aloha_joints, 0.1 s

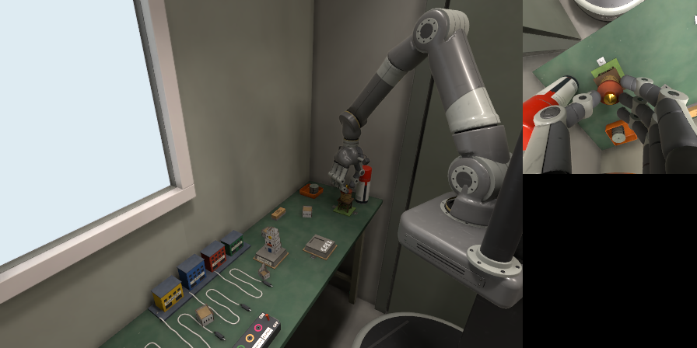R joints 12 27 9 116 -18 44 -93, 537 -35 794, 0 0 -100, 12 99 0, 28, tips 0 -27 175, 30 25 178, 0 25 178, -30 24 178. Torso joints 646. Camera -240 778 1361, 80 -42 -42, -48 -87 -5
[0.216, 0.472, 0.164, 2.023, -0.315, 0.764, -1.626, 0.19, 0.000, -0.027, 0.175, 0.030, 0.025, 0.178, 0.000, 0.025, 0.178, -0.030, 0.024, 0.178, 0.646]

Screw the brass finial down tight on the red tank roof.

[0.276, 0.481, 0.236, 2.020, -0.373, 0.770, -1.981, 0.19, 0.000, -0.027, 0.175, 0.030, 0.024, 0.178, 0.000, 0.025, 0.178, -0.030, 0.024, 0.178, 0.646]
